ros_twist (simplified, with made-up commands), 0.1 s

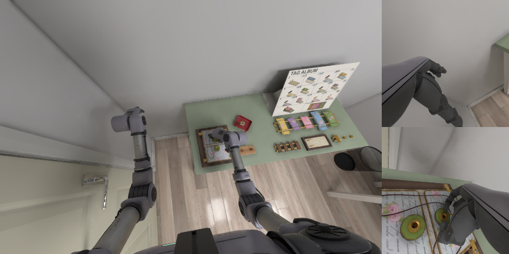R 431 -214 37, 0 0 -100, 71 71 0, 15, tips 15 25 109, 23 65 110, 5 44 66, -12 42 58, -28 39 53. L 580 240 196, 0 0 -100, -100 0 0, 96, tips 15 12 123, 26 -105 124, 5 -106 125, -16 -106 122, -40 -102 103. Base. Camera 215 -9 905, 36 -6 -93, -15 -99 0

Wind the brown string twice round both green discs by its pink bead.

right_twist: {linear: {x: 0.000, y: 0.000, z: 0.010}, angular: {x: 0.00, y: 0.00, z: 0.00}}
right_gripper: {position: 0.014}
right_thumb: {thumb_x: 0.000, thumb_y: 0.000, thumb_z: 0.000}
right_index: {index_x: 0.000, index_y: 0.000, index_z: 0.000}
right_middle: {middle_x: 0.000, middle_y: 0.003, middle_z: 0.017}
right_ring: {ring_x: 0.001, ring_y: -0.005, ring_z: 0.017}
right_little: {little_x: 0.002, little_y: -0.005, little_z: 0.021}
left_twist: {linear: {x: 0.000, y: 0.000, z: 0.000}, angular: {x: 0.00, y: 0.00, z: 0.00}}
left_gripper: {position: 0.096}
left_thumb: {thumb_x: 0.000, thumb_y: 0.000, thumb_z: 0.000}
left_index: {index_x: 0.000, index_y: 0.000, index_z: 0.000}
left_middle: {middle_x: 0.000, middle_y: 0.000, middle_z: 0.000}
left_ring: {ring_x: 0.000, ring_y: 0.000, ring_z: 0.000}
left_little: {little_x: 0.000, little_y: 0.000, little_z: 0.000}
cmd_vel: {linear: {x: 0.000, y: 0.000}, angular: {z: 0.00}}
